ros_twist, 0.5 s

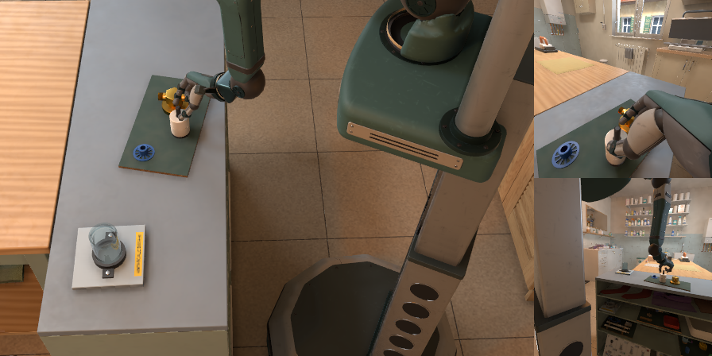R 576 -52 894, 44 40 -80, 67 -74 0, 22, tips 15 21 124, 15 71 126, 6 44 74. Base. Camera -23 890 2120, 21 -55 -81, -92 -39 2

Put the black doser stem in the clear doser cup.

twist: {linear: {x: 0.000, y: 0.000, z: 0.000}, angular: {x: 0.00, y: 0.00, z: 0.00}}
gripper: {position: 0.009}
thumb: {thumb_x: 0.000, thumb_y: 0.014, thumb_z: 0.000}
index: {index_x: 0.002, index_y: -0.020, index_z: 0.000}
middle: {middle_x: 0.000, middle_y: 0.000, middle_z: 0.000}
cmd_vel: {linear: {x: 0.000, y: 0.000}, angular: {z: 0.000}}
